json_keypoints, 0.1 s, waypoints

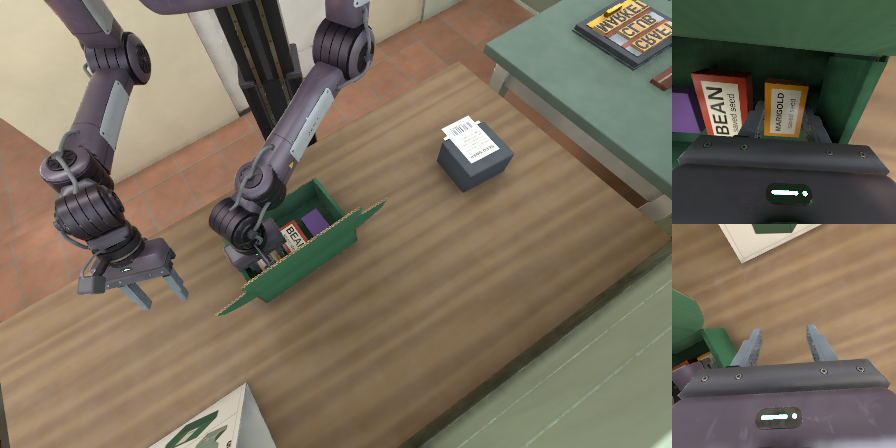R 469 -246 140, 43 2 -90, 5 -100 0, 60. L 390 -73 21, 0 0 -100, 42 -91 0, 48. Base. Camera 663 103 732, -42 -1 -91, 17 98 -9
{"right": {"points": [417.7, -248.4, 248.5, 466.6, -205.7, 140.0, 470.8, -285.5, 139.9]}, "left": {"points": [389.6, -72.9, 141.1, 404.1, -103.9, 21.2, 375.1, -42.1, 21.1]}, "base": [0.0, 0.0, 0.000]}

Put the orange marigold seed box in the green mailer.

{"right": {"points": [417.3, -248.1, 247.7, 468.2, -225.5, 139.6, 470.2, -265.3, 139.5]}, "left": {"points": [388.7, -73.3, 141.2, 406.7, -108.1, 21.2, 373.5, -37.2, 21.2]}, "base": [-0.1, -0.4, 0.000]}
